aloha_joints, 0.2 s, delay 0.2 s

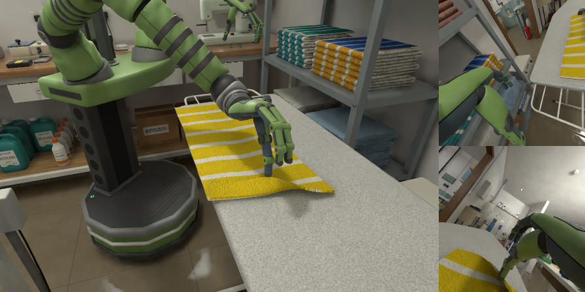R joints 9 60 5 79 -142 71 138, 875 -420 952, 54 -54 -65, 46 -46 76, 70, tips 15 -2 145, 23 83 144, 6 84 144. L joints -74 14 -67 133 -58 12 59, 515 198 1054, 0 0 -100, -100 0 0, 118, tips 15 27 141, 23 -110 144, 6 -110 144. Torso joints 495. Camera 996 -828 1236, -43 75 -51, 87 48 -3
[-1.283, 0.237, -1.167, 2.324, -1.011, 0.212, 1.021, 1.00, 0.015, 0.027, 0.141, 0.023, -0.110, 0.144, 0.006, -0.110, 0.144, 0.153, 1.054, 0.091, 1.388, -2.477, 1.245, 2.409, 0.59, 0.015, -0.002, 0.145, 0.023, 0.083, 0.144, 0.006, 0.084, 0.144, 0.495]

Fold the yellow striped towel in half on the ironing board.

[-1.283, 0.237, -1.167, 2.324, -1.010, 0.212, 1.021, 1.00, 0.015, 0.027, 0.141, 0.023, -0.110, 0.144, 0.006, -0.110, 0.144, 0.172, 1.076, 0.082, 1.271, -2.477, 1.158, 2.364, 0.60, 0.015, -0.002, 0.145, 0.023, 0.083, 0.144, 0.006, 0.083, 0.144, 0.494]
